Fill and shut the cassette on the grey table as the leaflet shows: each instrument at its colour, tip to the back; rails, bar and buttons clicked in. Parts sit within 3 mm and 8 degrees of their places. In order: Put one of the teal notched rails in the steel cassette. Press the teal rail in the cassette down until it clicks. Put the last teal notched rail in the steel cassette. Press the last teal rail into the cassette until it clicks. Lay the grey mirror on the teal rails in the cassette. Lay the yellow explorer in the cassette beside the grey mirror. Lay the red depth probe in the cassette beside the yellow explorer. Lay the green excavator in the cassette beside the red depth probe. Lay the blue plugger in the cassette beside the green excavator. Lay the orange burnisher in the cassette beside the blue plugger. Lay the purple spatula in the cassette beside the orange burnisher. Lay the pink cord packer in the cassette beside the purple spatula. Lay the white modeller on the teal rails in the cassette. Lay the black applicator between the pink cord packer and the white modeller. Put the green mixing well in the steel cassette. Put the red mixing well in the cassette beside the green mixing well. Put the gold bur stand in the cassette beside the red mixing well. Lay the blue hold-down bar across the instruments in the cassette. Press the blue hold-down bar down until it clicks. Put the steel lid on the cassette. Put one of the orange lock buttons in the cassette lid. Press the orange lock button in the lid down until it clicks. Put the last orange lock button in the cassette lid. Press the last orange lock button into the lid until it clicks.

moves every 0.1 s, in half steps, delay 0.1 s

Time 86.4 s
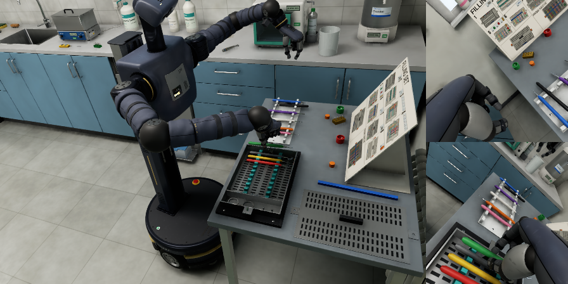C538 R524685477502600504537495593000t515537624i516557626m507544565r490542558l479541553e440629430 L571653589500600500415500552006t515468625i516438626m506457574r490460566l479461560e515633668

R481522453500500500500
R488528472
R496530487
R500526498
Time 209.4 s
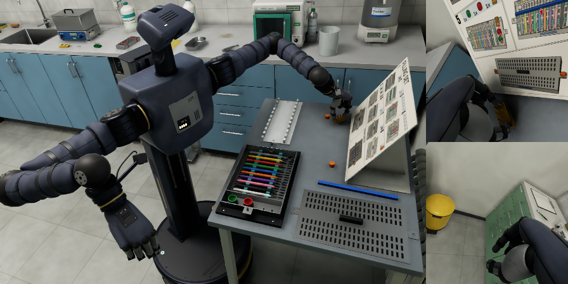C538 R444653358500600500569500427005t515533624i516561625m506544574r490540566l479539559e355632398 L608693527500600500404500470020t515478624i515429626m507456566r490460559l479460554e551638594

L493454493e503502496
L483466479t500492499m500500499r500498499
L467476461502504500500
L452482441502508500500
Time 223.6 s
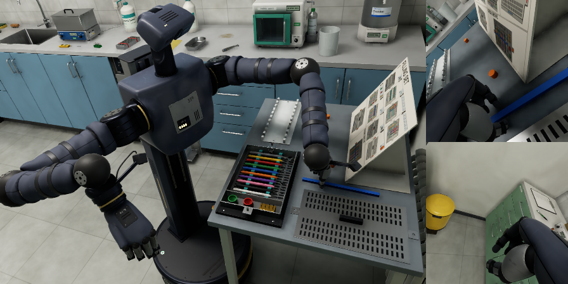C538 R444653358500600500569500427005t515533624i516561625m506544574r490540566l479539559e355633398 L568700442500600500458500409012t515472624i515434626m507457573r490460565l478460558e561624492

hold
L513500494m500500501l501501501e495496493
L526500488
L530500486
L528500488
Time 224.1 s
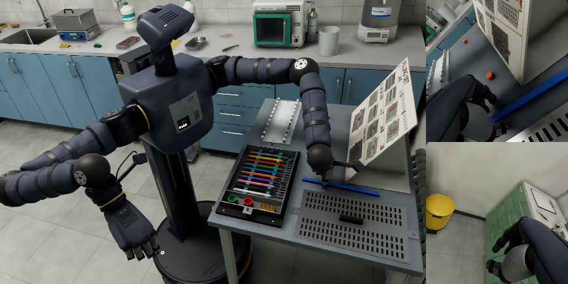C538 R444653358500600500568500427005t515533624i516561625m506544574r490540566l479539559e355633398 L571700440500600500458500409012t515472624i515434626m506457574r490460566l479461559e560624491

L524500489
L522500489
L520500491500502500500
L517500492
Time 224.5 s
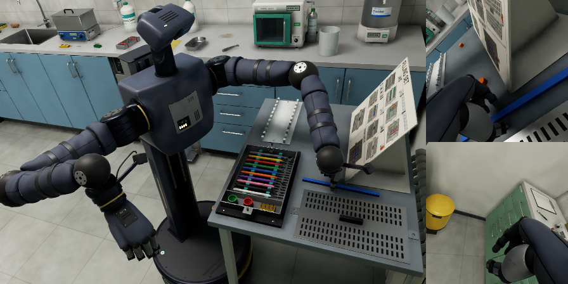C538 R444653358500600500568500427005t515533624i516561625m506544574r490540566l479539559e355633398 L577700438500600500458500409012t515472624i515434626m506457574r490460566l479461559e559626489

L515500494
L511500495
L505500497
hold
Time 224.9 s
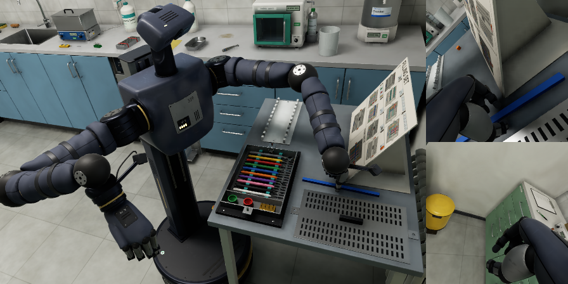C538 R444653358500600500569500427005t515533624i516561625m506544574r490540566l479539559e355633398 L580700437500600500457500410012t515472624i515434626m506457574r490460566l479461559e558626488

hold
Lt500495500i500505500
hold
Lt500495500i500506500
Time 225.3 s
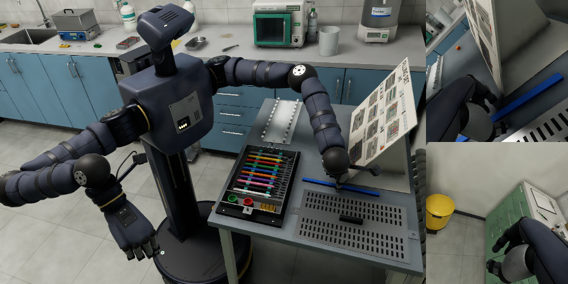C538 R444653358500600500569500427005t515533624i516561625m506544574r490540566l479539559e355633398 L579700437500600500457500410007t515469625i515437626m506457574r490460566l479461559e558626488

Lt500495500i500506500
Lt500495500i501506500
Lt500495500i501506500
Lt500498499i501504499
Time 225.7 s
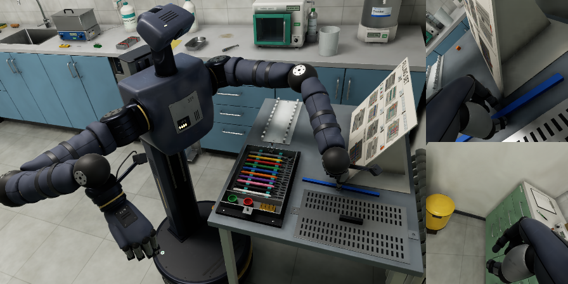C538 R444653358500600500569500427005t515533624i516561625m506544574r490540566l479539559e355633398 L579700437500600500457500410002t515465625i516441626m506457574r490460566l479461559e558626488

Lt500494498i501508497m500500498r500500498l500500499
Li501507497m500500497r500500497l500500497
Lt501491498i501508498
Lt501492498m500500497r500500497
Lm500500497r500500497l501499498
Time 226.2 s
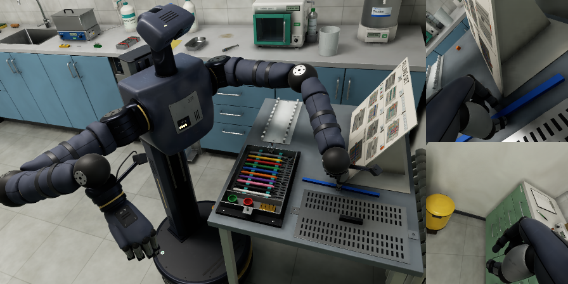C538 R444653358500600500568500427005t515533624i516561625m506544574r490540566l479539559e355633398 L579700436500600500457500410001t515465625i516442626m506456572r490460564l479461557e558626488

hold
L502498500m500500497r500499498l500499498
L500488500
L500472500
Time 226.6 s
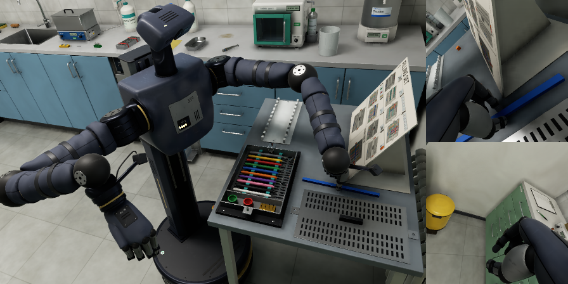C538 R444653358500600500568500427005t515533624i516561625m506544574r490540566l479539559e355633398 L580700436500600500457500410001t515465625i516442626m506456569r490460561l479460555e558626488

L498452502500502500500m500500498r499499498l500500499
L491442505500506500500e501458510
L478448509500518500500
L468458512500528502500
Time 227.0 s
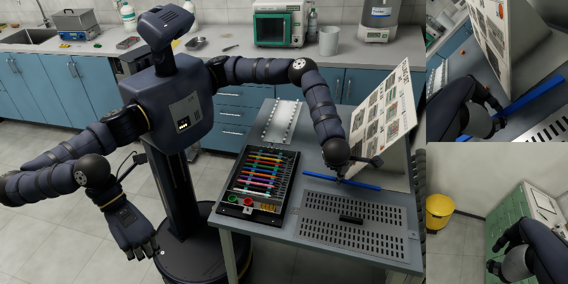C538 R444653358500600500569500427005t515533624i516561625m506544574r490540566l479539559e355632398 L579691437500600500456500410001t515465625i516442626m506456566r490458559l478460554e559620490

L462470515502532502500
L459476516502536502500
L455482518502536502500
L453486519502536502500
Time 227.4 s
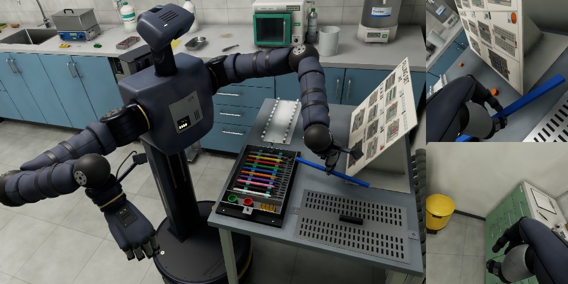C538 R444653358500600500569500427005t515533624i516561625m506544574r490540566l479539559e355632398 L569683440499600501433500426001t515465625i516442626m506456566r490458559l478460553e561611498

L451488519504536503500
L453490517504536501500
L453492517502536500500e500478516
L451494519502536502500e500480516
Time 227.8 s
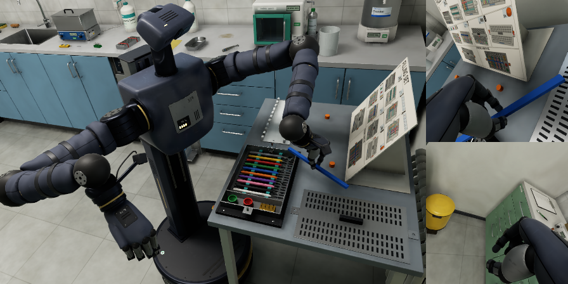C538 R444653358500600500569500427005t515533624i516561625m506544574r490540566l479539559e355632398 L560681444499600503417501445001t515465625i516442626m506456566r490458559l478460553e562608501

L451496519504536503500e500484514
L453498519504536503500e499486510
L451498517502536502500
L451498519502536500500
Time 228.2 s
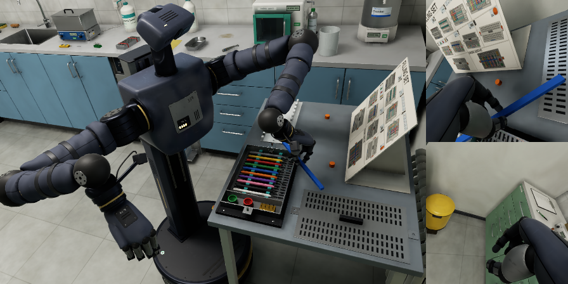C538 R444653358500600500569500427005t515533624i516561625m506544574r490540566l479539559e355632398 L549680448499600505405500470001t515465625i516442626m506456566r490458559l478460553e561604504

L451500519504536501500
L451502519504536501500
L451502517502536500500
L451504517502536500500
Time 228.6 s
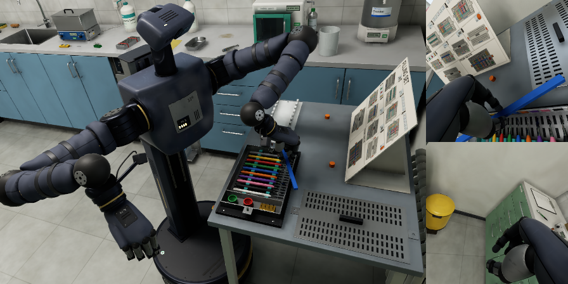C538 R444653358500600500569500427005t515533624i516561625m506544574r490540566l479539559e355632398 L537680453501600508400501501001t515465625i516442626m506456566r490458559l478460553e561602505

L453506519502536500500
L455506518502534500500
L457508516502528500500e491490491
L462512515502522500500
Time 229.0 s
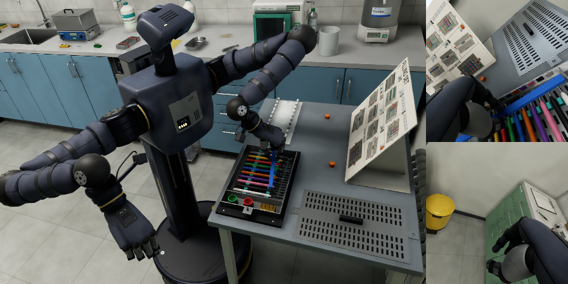C538 R444653358500600500569500427005t515533624i516561625m506544574r490540566l479539559e355632398 L527681457503600508404501528001t515465625i516442626m506456566r490458559l478460553e559600503

L470518512502514500500
L479524507502508502500
L489528505
L498524502500500500500
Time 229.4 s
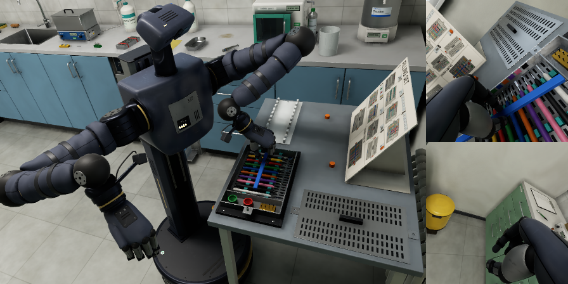C538 R444653358500600500568500427005t515533624i516561625m506544574r490540566l479539559e355632398 L521686459504599509407500537001t515465625i516442626m506456566r490458559l478460553e558603499

L502514500
hold
hold
hold
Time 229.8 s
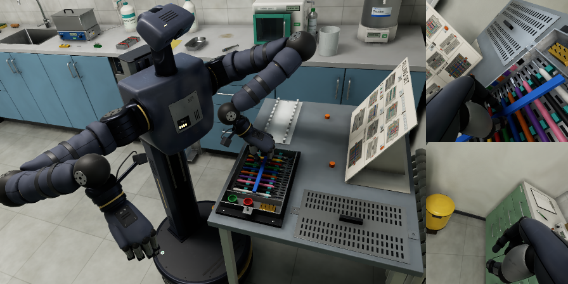C538 R444653358500600500569500427005t515533624i516561625m506544574r490540566l479539559e355632398 L521688459504599509407500537001t515465625i516442626m506456566r490458559l478460553e558604498

L500500498
L501502494
L501504496
L500506498
L500508500
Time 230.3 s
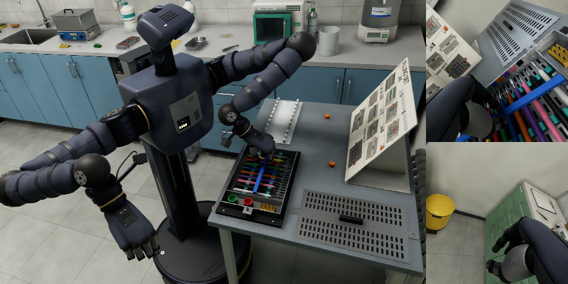C538 R444653358500600500569500427005t515533624i516561625m506544574r490540566l479539559e355632398 L521689458504599509407500537001t515465625i516442626m506456566r490458559l478460553e558604498

L500510500
L498508500
L498506500
L498506500498500500500
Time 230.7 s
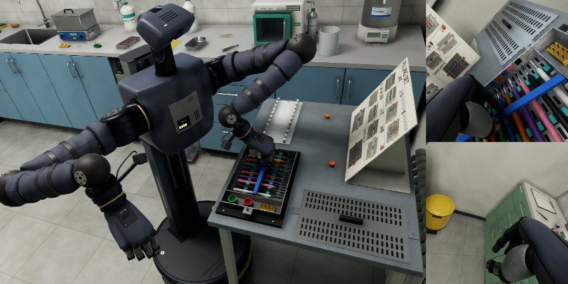C538 R444653358500600500569500427005t515533624i516561625m506544574r490540566l479539559e355632398 L521691458504599509407500537001t515465625i516442626m506456566r490458559l478460553e558606496

L498504500
hold
hold
L500502500498500502500
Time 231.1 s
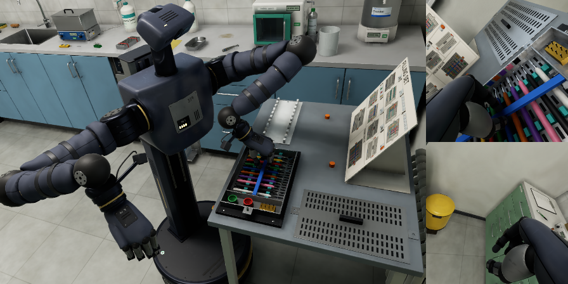C538 R444653358500600500568500427005t515533624i516561625m506544574r490540566l479539559e355632398 L520691458504600508407500537001t515465625i516442626m506456566r490458559l478460553e558606496

L500506502495500503500t502492498
L500506502493500503500
L500506502494500501500
L500506502494500501500
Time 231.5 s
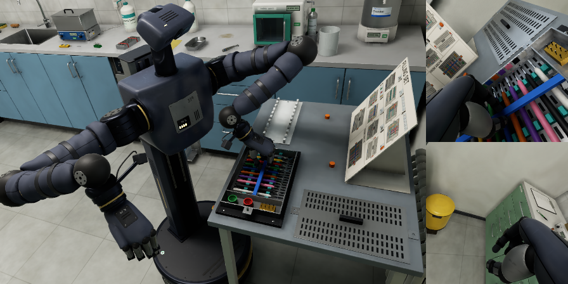C538 R444653358500600500569500427005t515533624i516561625m506544574r490540566l479539559e355632398 L520693458502600504407500537001t516465625i516442626m506456566r490458559l478460553e559608497

L500506500494500501500
L502504502495500503500
L502504502
L500502500498500502500
